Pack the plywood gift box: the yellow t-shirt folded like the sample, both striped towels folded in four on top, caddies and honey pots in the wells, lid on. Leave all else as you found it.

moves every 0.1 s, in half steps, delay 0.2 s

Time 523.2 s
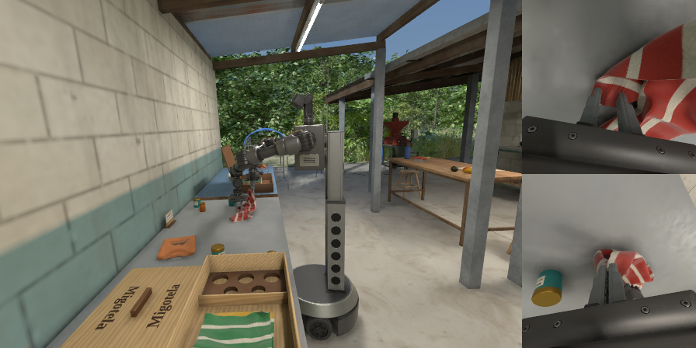C511 R479621705494593463574479436003e513542782 L454652674500600500600500498024e473552625

hold
hold
hold
L500504500500500502494
hold
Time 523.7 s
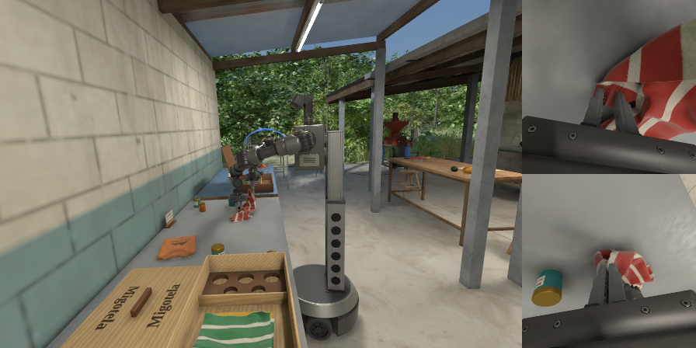C511 R479621705494593463574479436003e513542782 L454652674500600500600500498018e473552625

L498506500
hold
L500506500500500500496
hold
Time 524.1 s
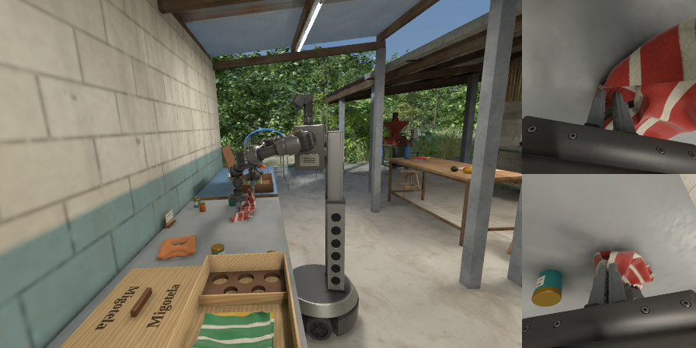C511 R479621705494593463574479436003e513542782 L454652674500600499600500498012e473552626

L500506498500500500497
hold
L500504498502500500505
L500506500
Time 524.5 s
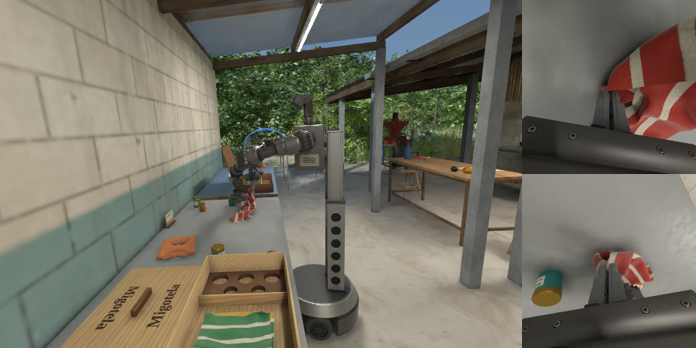C511 R479621705494593463574479436003e513542782 L454652674500600499600500498003e473552625

L500506500500500500495
hold
hold
hold
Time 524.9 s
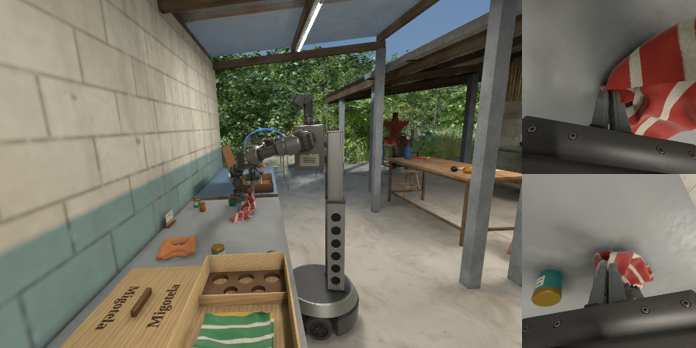C511 R479621705494593463574479436003e513542782 L454652674500600500600500498002e473552625

hold
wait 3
R500496500502498500500 L502492498502500500500
R500490500502496500500 L504476498504500500500
R500480500506492503500 L504452496506500501500
